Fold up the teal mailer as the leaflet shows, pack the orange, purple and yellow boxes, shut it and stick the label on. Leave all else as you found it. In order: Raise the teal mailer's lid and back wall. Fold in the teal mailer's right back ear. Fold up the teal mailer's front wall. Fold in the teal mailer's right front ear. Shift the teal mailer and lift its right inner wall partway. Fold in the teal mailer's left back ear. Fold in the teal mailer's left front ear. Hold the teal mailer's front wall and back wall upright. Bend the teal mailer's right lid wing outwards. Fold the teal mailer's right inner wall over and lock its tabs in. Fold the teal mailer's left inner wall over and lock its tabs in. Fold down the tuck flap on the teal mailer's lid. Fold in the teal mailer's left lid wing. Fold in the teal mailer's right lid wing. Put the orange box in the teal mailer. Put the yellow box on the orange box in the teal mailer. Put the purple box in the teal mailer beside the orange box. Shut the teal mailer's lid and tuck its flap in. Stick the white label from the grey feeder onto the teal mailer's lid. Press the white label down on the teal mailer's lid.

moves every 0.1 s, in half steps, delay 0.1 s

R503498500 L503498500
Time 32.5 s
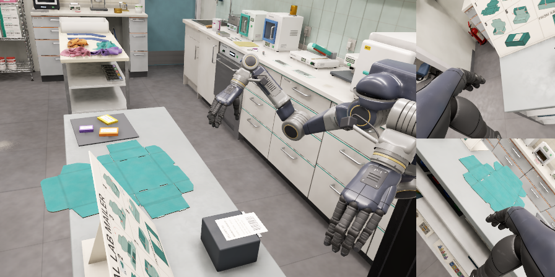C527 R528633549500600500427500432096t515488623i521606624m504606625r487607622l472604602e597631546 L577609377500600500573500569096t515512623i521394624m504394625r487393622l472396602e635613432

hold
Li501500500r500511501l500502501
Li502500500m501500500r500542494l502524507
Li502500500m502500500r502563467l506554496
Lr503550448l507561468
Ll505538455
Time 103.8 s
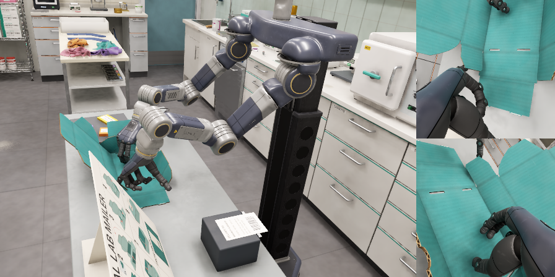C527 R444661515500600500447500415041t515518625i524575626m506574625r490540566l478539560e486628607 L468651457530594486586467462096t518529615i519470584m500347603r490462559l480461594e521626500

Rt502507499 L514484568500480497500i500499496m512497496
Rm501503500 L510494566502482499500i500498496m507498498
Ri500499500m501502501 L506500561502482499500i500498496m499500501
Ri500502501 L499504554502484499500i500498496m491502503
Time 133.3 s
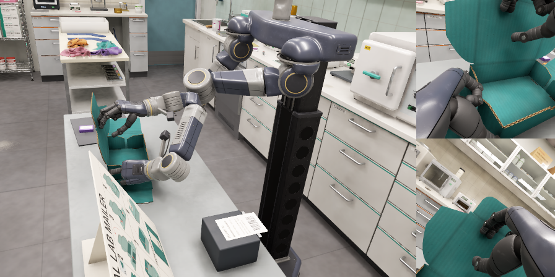C527 R428625499436569467439428468039t515519625i524574625m507573625r491541566l478539560e494635597 L450658490482565574598508517087t515513622i521458564m497364617r490462559l477427609e501589516

R468510491e481486493
R471510491e482486495
R483506496m500502501
hold
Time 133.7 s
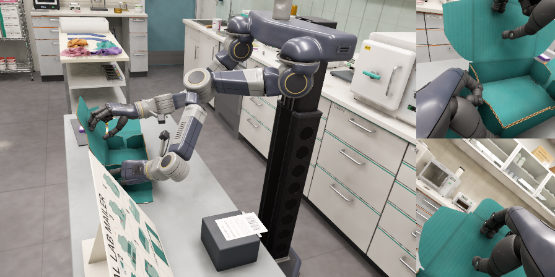C527 R421627497436569467439428468039t515519625i524574625m507573625r491541566l478539560e491632596 L450658490482565574598507517088t516513622i521458564m496362615r490462559l477428608e501589516

hold
R500500500
hold
R503500500m499502501
R524492506
R549482513
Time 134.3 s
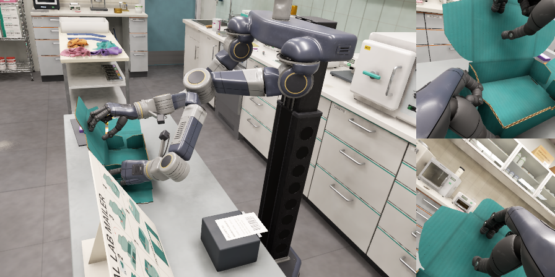C527 R421627497436569467439428468040t515519625i524574625m506574625r491541566l478539560e491632596 L450658490482565574598507517088t516513622i521458564m496362615r490462559l477428608e501589516

R557478517
R553480515m500502500
R533488508
R513496502
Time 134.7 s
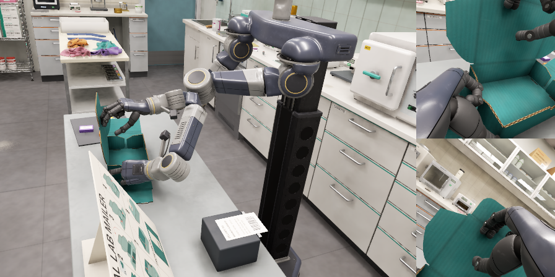C527 R432623500436569466439428468040t515519625i524574625m506575626r491541566l478539560e495636598 L450658490482565574598508517086t515513622i521458564m497365617r490462559l477427609e501589516

Rm501500500 L503510500500502497500
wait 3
Rm500499500
R499500498
Rm500499499
